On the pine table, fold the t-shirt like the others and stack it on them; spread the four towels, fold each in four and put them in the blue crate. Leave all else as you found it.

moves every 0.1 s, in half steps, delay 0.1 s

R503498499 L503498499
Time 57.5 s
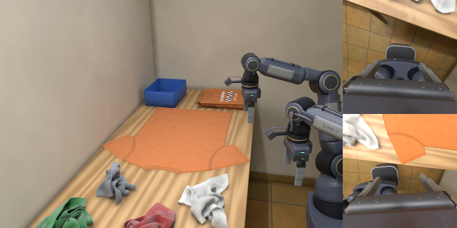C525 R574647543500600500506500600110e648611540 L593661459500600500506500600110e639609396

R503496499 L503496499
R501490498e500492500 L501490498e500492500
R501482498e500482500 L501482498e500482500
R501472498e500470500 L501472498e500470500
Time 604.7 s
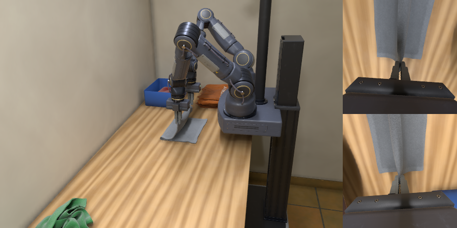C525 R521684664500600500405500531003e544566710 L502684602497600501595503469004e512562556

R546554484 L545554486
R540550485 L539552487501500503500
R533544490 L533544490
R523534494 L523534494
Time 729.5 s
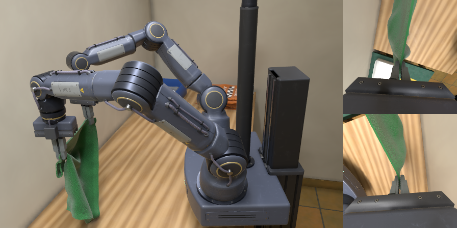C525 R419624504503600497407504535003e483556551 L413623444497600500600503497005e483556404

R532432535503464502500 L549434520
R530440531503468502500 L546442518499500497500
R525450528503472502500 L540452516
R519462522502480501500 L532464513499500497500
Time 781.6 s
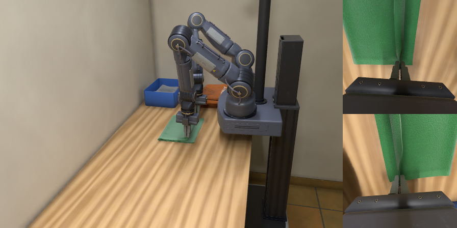C525 R528700661499600500405499531003e529568687 L511700599495600501595505469004e505568572

R515520495501500503500 L516520498
R511514498 L510512499
L506506499
R502502501
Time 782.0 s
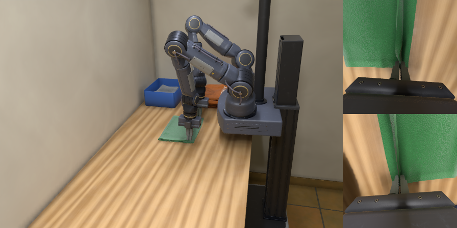C525 R530703661498600500405498531003e527571686 L513703598495600501595505469004e502573571

hold
hold
R502500501500500500504
hold
R503498499500500500507 L503498499500500500510
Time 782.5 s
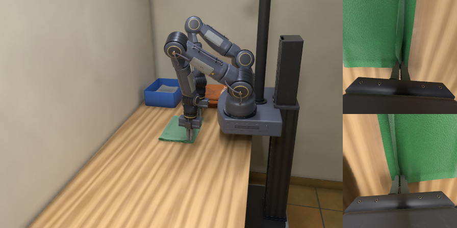C525 R530704661498600500405498531003e527571686 L513704598495600501595505469004e502573571

L503498499500500500506
R506498499500500500507 L506498499500500500513
R508498498 L508498498
R508496498500500500507 L508496498500500500510
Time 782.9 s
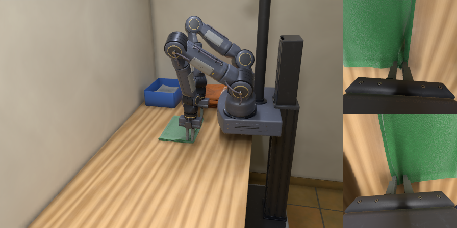C525 R531703660498600500405498531017e527571686 L514703598495600501595505469010e502573571

R511494498 L511494498
R514492497 L513492499500500500515
R515486495 L514486497
R512478496 L512478496
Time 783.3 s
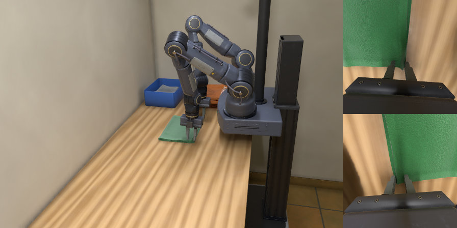C525 R533701660498600500405498531024e528570686 L516701597495600501595505469026e503571570

R509472497 L509470497
R507468500500500500503 L507468500
R503468499 L502468501
R502468501 L502468501
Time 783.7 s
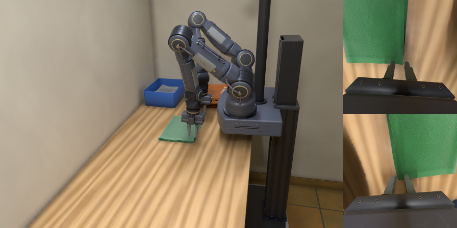C525 R534696660498600500405498531024e533563685 L517696597495600501595505469026e508564570

R500472500 L500472500e532466506
R499476502 L500476500e526472505
R499482502 L499482502
R500488500 L500486500
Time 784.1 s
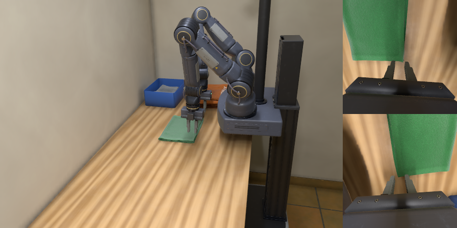C525 R533690660498600500405498531027e538559688 L516690597495600501595505469026e514558570

R500494500
hold
hold
hold
hold
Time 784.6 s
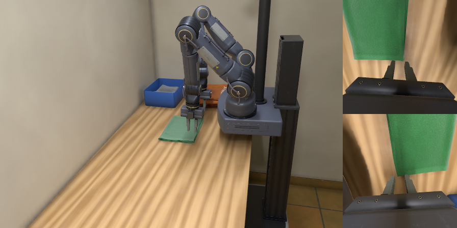C525 R533690660498600500405498531027e538559689 L516690597495600501595505469026e515558570

B499500499
B491503492
B476507480
B462511469
R509496497 B455513464
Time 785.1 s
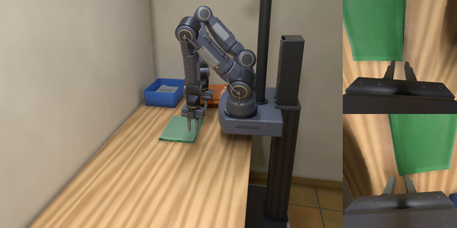C525 R540690659499600500406499534027e549559687 L520690597496600501594504466026e520558570

B458512466
L497502501 B471508476
hold
L493502503500500500500
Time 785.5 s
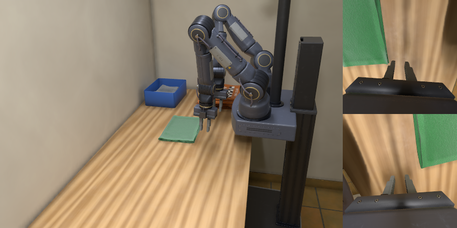C525 R558689656498600501409498542027e566559684 L534690596495600502591505458026e528558569

hold
hold
hold
hold
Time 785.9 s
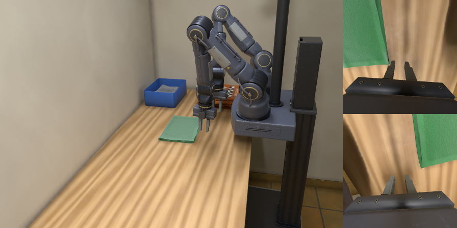C525 R557690656498600501409498542027e565559684 L532690596495600502591505458026e528558569

hold
hold
R495496497500504500500 L490496501500494500500
R487492491499508502500 L476492504500486500503
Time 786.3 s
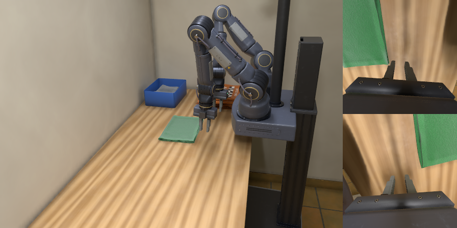C525 R557690656498600501409498542027e565559684 L532690596495600502591505458026e528558569

R477488488501512503500 L461488506499476497500
R472488484501516503503 L455488507499472497504
R465488480501520503500 L448488507499468497500
R463488476499522502505 L442488508498464496500
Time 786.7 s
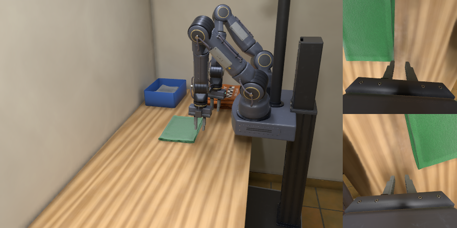C525 R551688653497600501414497551027e565558684 L524688597496600501597504474030e527558564

R462490473498522503500 L441488510499462494500
R463490472500522504500 L442490508499462497503
R465492470500522504500 L445492508499462497500
R466494468501522503503 L448494507499462497500
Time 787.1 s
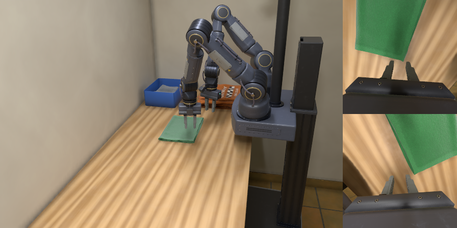C525 R542686647495600501424495565032e563559681 L510686599500600499600500504033e525561561

R467496467501522503500 L451494509498462496500
R467496462500522504500 L451496509498462496504
R469496463498522503500 L457496508499464497500
R470498462498522503503 L458498506499462497500
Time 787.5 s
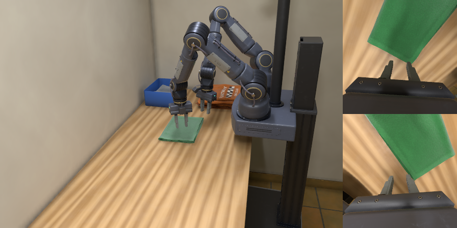C525 R535685640493600502436494576035e560560675 L500685601503600499595497530037e522564561

R472498458500524504500 L462498507499462497500
R475498458501526506500 L465500506499464497500
R476500456501530506500 L468500506500466496500
R474504455503536507500 L468502506500466496500
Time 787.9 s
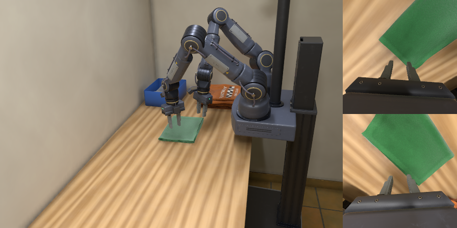C525 R530685632491600503449492586038e558561665 L493685602506600499586496552037e519567562

R474508452502536508500 L470506507500466496500
R474510448502536508500 L471510508500466496500
R474510448502538508500 L471512508503466495500
R474512445502538508500e488524438 L474514507503466495500
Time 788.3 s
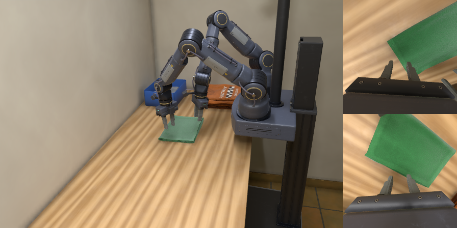C525 R524687622487599508473489596038e556564651 L486687604510600502570492571037e516571563

R475516443502536508500 L477516506502466497500
R476518442502536508500 L477518506500466496500
R477520440502538508500 L478520508502466494500
R478522438502536508500 L480520506503466495500
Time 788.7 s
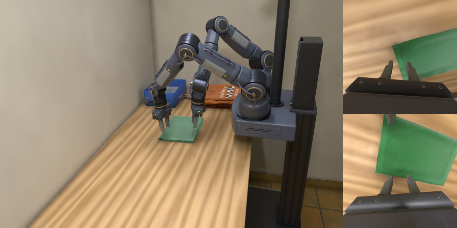C525 R518690610485598513500486599038e554570638 L481690605512599506551489586037e513576565

R482520443501532506500 L485520505502472497500
R486516451501526506500 L490518505501476498500
R491512463501520506500 L495514504499482497500
R495510475500514504500 L496508502501486498500
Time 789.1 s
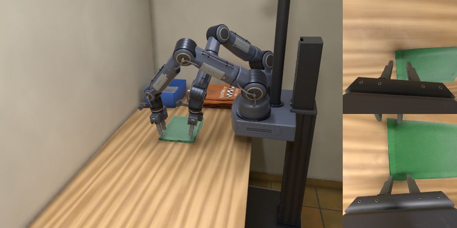C525 R514695599484597518522485596038e554577627 L477695606514599510532486594037e510580566

R497504486499508502500 L499504502
hold
hold
hold
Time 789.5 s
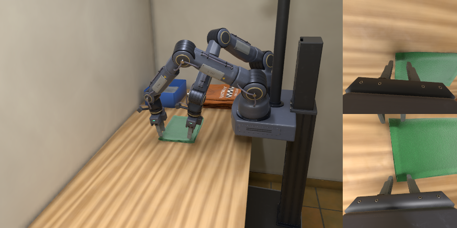C525 R513695596484597519527486595038e554578625 L477696606514598511528486595037e510581566

hold
hold
R501498503 L503498502
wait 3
R503506502 L502504501
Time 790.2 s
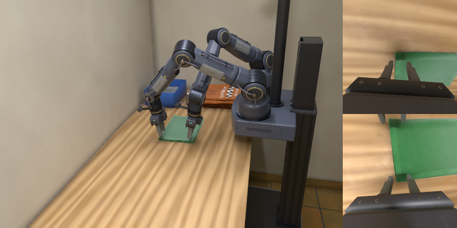C525 R513695597484597519527486595038e554578625 L477696606514598511528486595037e510580566

R502512504 L503510502
R501522506 L503522502
R501528506 L502528501
R502534504 L502534501
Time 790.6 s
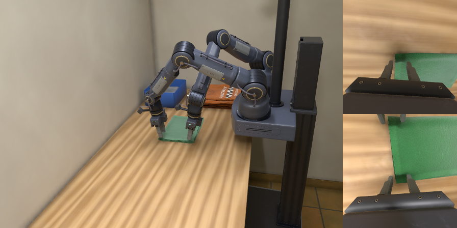C525 R513700597484597519527486595038e553581624 L477700606514598511528486595037e509583567

R503532502 L502530501
R503524499 L503524499
R503514499 L503514499
R502506501
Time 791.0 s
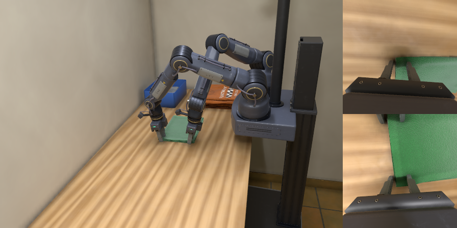C525 R513705597484597519527486595038e552585622 L477705606514598511528486595037e507587567

L503504502
hold
hold
R502504501500502500497 L503504502500500500497
hold
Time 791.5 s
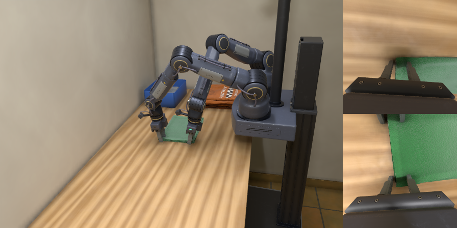C525 R513705597484597519527486595038e552585622 L477705606514599510528486595037e507587568

R502504501502500501494 L503504502501500498494
R502504504503500499500 L504502505
R503504507503500499495 L504502505504500498496e496510488
R503504509503500499500 L505502508e497510486
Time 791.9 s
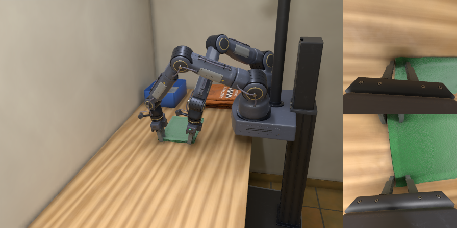C525 R513705597484597520527485595028e552585622 L477705607514598511528485595028e507587567

R505502508504500500496 L504502505504500500497e498508489
R503502509506500499500 L505502508506500499500
R505502508506500499497 L506502506506500499497
R505504508506500499500 L505502508504500498500
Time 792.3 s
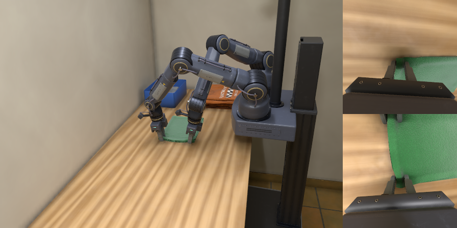C525 R513705598485596522527482595022e552585622 L477705607515598514528482594022e507588565

R505502508506500499496 L505502508504500498496
R505504508507500497500 L506502509507500497500
R505502508507500497497 L506502506508500498497
R505502508507500497500 L505502508508500498500
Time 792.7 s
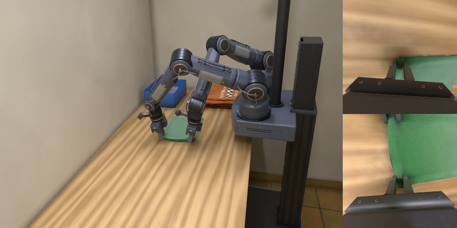C525 R514705599486595527527478594015e552586621 L477705608516597519527477593016e506589563

R505502508506500499496 L505502508506500499495
R505502508506500499500 L505502508506500499500
R503502507504500500493 L505502508504500498493
R505502508503502499493 L505502508503500499493
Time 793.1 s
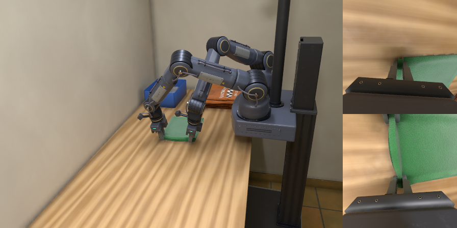C525 R514705600487595530527475593011e552587620 L478705609517596522527474593012e506590561

R505502508501500498495 L505502508500500500494
R505502508500500500495 L505500508500500500494
R504502505500500500495 L506500506500500500494
hold
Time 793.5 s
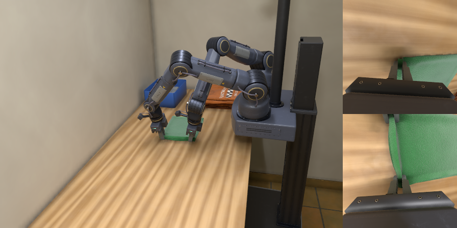C525 R514705601487594530527474593011e553587620 L478705610517596522527474593011e506590561

hold
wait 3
R503490507 L504488505
R505476510497500501500 L505476510497500501500
R507462514 L506460516
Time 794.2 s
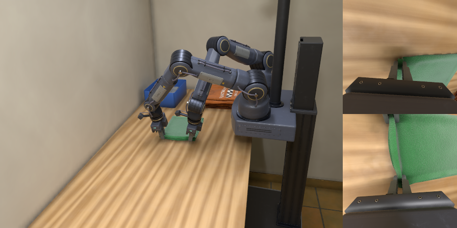C525 R514703601487595530527474593011e553585621 L478703610517596522527474593011e507588562

R508452517496500502500 L510452521494500501500
R510448525492500502500e506448542 L510446528492500502500
R512444534489500502500e509440556 L511444535489500502500
R512446541486500503500 L513444542486500503500
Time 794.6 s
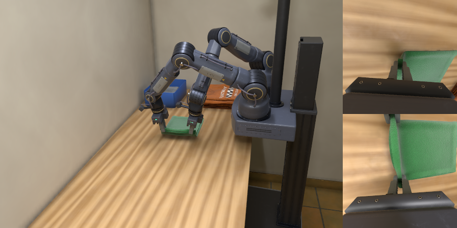C525 R516691607485596524527481594011e555574628 L480691617516598516527481594012e510580567

R514450545485500505500 L514450545485500505500
R516456549485500505500 L516456549485500505500
R517462551485500505500 L517460551485500505500
R518466554483500504500 L518466554482500505500
